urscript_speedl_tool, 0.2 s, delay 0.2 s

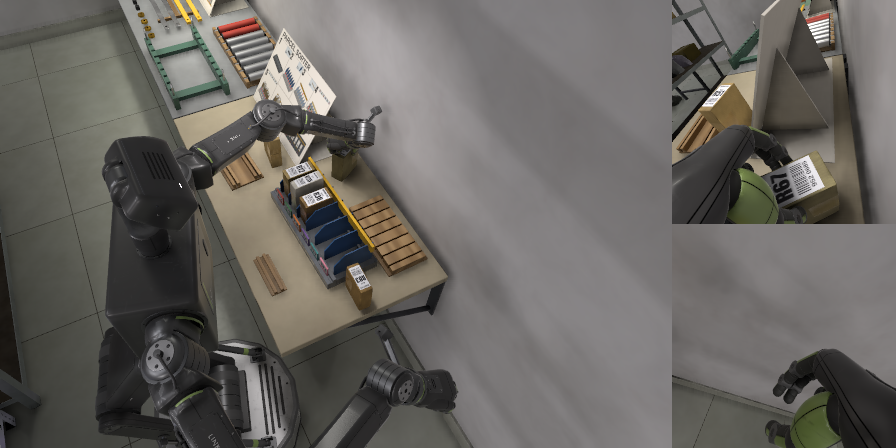R 208 1063 338, 2 100 1, 98 -2 21, 26, tips 15 26 125, 24 67 125, 6 67 125, -10 40 66, -22 39 59. L 48 1214 1203, 16 95 26, 84 1 -55, 43, tips 15 -16 125, 24 -74 126, 6 -74 125, -9 -40 66, -21 -39 60. Base. Camera 1326, 1 81 59, 100 -1 0

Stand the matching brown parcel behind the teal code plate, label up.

speedl(in_tool([0.001, 0.002, 0.001, 0.00, 0.00, 0.00]), a=5) # right
rq_move(187) # right
set_thumb([0.000, 0.000, 0.000]) # right
set_index([0.000, 0.000, 0.000]) # right
set_middle([0.000, 0.000, 0.000]) # right
set_ring([0.000, 0.000, 0.000]) # right
set_little([0.000, 0.000, 0.000]) # right
speedl(in_tool([0.023, 0.007, -0.078, -0.08, 0.01, 0.11]), a=5) # left
rq_move(185) # left
set_thumb([0.000, -0.013, -0.006]) # left
set_index([0.000, 0.013, -0.002]) # left
set_middle([0.000, 0.018, -0.002]) # left
set_ring([-0.005, 0.000, -0.008]) # left
set_little([0.004, 0.000, -0.006]) # left
set_base([0.000, 0.000, 0.00])
